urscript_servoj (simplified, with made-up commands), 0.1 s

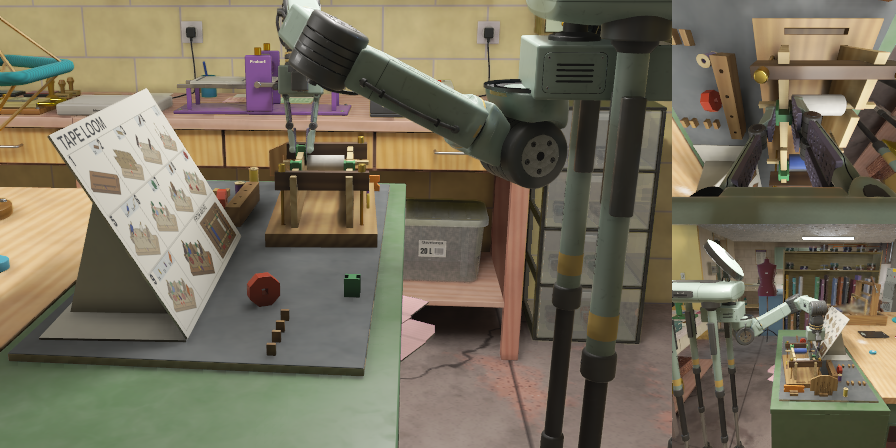R joints -25 116 79 103 63 102 6, 616 -205 999, -1 15 -99, -100 -7 -1, 19. Torso joints 618. Base. Camera 400 1306 1306, 9 -95 -29, -100 -10 0
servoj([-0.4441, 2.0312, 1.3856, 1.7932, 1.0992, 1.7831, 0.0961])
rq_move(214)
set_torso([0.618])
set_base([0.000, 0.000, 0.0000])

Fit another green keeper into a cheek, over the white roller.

servoj([-0.4460, 2.0326, 1.3846, 1.7961, 1.0981, 1.7817, 0.0949])
rq_move(186)
set_base([0.000, 0.000, -0.0002])
